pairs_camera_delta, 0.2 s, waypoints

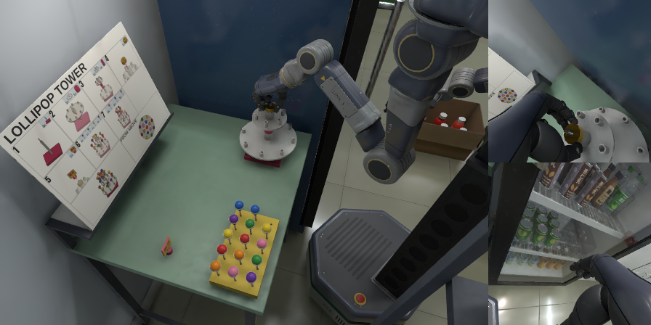R 561 -162 1206, 2 63 78, -66 -57 48, 96, tips 15 -12 123, 21 106 124, 4 106 125, -13 107 122, -28 104 102. L 75 -165 991, 2 64 77, 89 34 -30, 23, tips 15 -26 124, 24 -65 126, 6 -63 125, -10 -40 64, -21 -39 57. Base. Camera 1652, -1 -63 -78

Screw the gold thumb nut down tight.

R: position x=-1 y=+0 z=+0 rotation rx=+0.0 ry=+0.1 rz=+0.0 thumb thumb_x=+0 thumb_y=+0 thumb_z=+0 index index_x=+0 index_y=+0 index_z=+0 middle middle_x=+0 middle_y=+0 middle_z=+0 ring ring_x=+0 ring_y=+0 ring_z=+0 | L: position x=+1 y=+0 z=+1 rotation rx=+0.7 ry=+12.6 rz=+15.5 grip=-14 thumb thumb_x=+1 thumb_y=-14 thumb_z=-3 index index_x=-1 index_y=+9 index_z=-2 middle middle_x=-1 middle_y=+6 middle_z=-2 ring ring_x=+0 ring_y=+0 ring_z=-3 little little_x=+1 little_y=-1 little_z=-2 | base forward=+1 left=+1 turn_left=-0.1
